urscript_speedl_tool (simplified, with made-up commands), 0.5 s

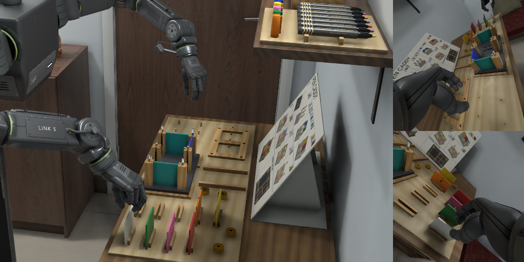R -127 766 1156, 0 100 0, 99 0 -14, 18, tips 12 24 104, 20 54 106, 5 55 105, -8 34 56, -18 33 50. L 11 707 1691, 0 100 0, -52 0 85, 32, tips 13 -17 104, 20 -61 105, 5 -62 106, -9 -34 55, -18 -32 50. Base. Camera 868, 2 44 90, 100 -4 0

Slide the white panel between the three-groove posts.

right: speedl(in_tool([0.000, 0.001, 0.054, 0.00, 0.00, 0.00]), a=5)
right: rq_move(255)
right: set_thumb([0.001, 0.014, 0.000])
right: set_index([-0.002, -0.021, -0.002])
right: set_middle([0.000, -0.018, -0.001])
right: set_ring([0.000, 0.000, 0.000])
right: set_little([0.000, 0.000, 0.000])
left: speedl(in_tool([0.000, 0.000, 0.000, 0.00, 0.00, 0.00]), a=5)
left: rq_move(153)
left: set_thumb([0.000, 0.000, 0.000])
left: set_index([0.000, 0.000, 0.000])
left: set_middle([0.000, 0.000, 0.000])
left: set_ring([0.000, 0.000, 0.000])
left: set_little([0.000, 0.000, 0.000])
set_base([0.000, 0.000, 0.000])
